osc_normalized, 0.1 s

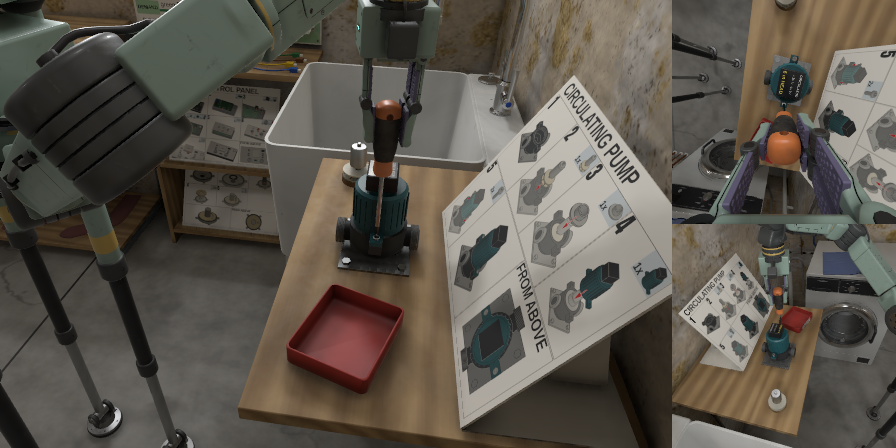R 624 191 239, 0 0 -100, 88 47 0, 31. Base. Camera 790 -364 511, -31 74 -60, 92 40 2

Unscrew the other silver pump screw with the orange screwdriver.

[0.001, 0.002, -0.004, 0.001, 0.001, -0.339, 0.64, 0.000, 0.000, 0.000]
